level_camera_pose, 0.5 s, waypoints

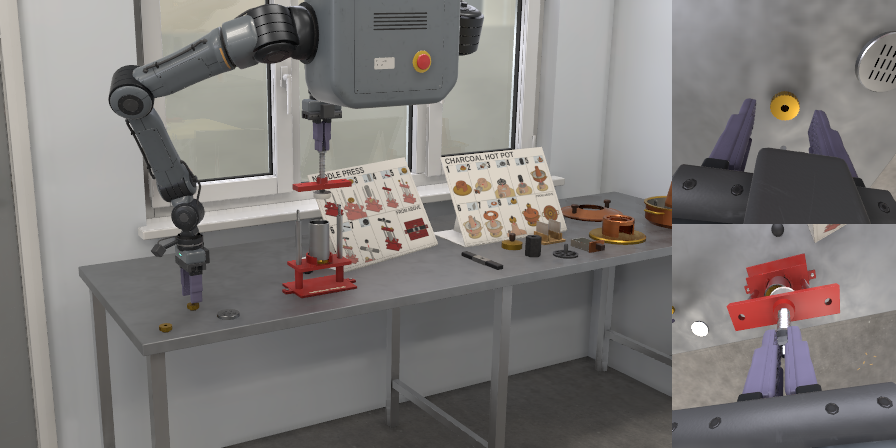R -38 382 2283, 0 100 1, 90 0 44, 10. L -366 727 2095, 0 100 0, 48 0 -88, 54. Base. Camera 1529, 0 25 97, 100 0 0
R491595821500600501590500544010 L409682774500600500548500412054 B500500500

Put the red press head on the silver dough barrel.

R488605817500600501589500547000
